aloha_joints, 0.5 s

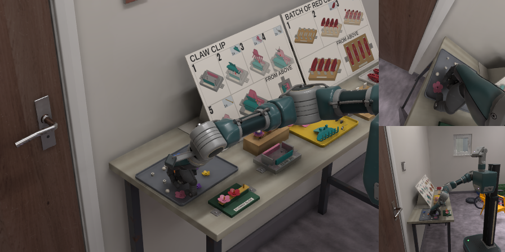R joints 68 6 -80 81 35 -93 89, 580 109 14, -8 4 -100, 95 -31 -9, 17, tips 17 24 107, 17 69 108, 7 43 74, -10 40 66, -21 39 60. Torso joints 628. Camera -207 1178 1056, 49 -69 -53, -82 -57 -2
[1.192, 0.101, -1.400, 1.416, 0.617, -1.625, 1.559, 0.18, 0.017, 0.024, 0.107, 0.017, 0.069, 0.108, 0.007, 0.043, 0.074, -0.010, 0.040, 0.066, -0.021, 0.039, 0.060, 0.628]

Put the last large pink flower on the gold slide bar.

[1.176, 0.099, -1.405, 1.401, 0.611, -1.609, 1.556, 0.18, 0.017, 0.024, 0.107, 0.017, 0.068, 0.108, 0.007, 0.043, 0.074, -0.010, 0.040, 0.065, -0.022, 0.039, 0.059, 0.628]
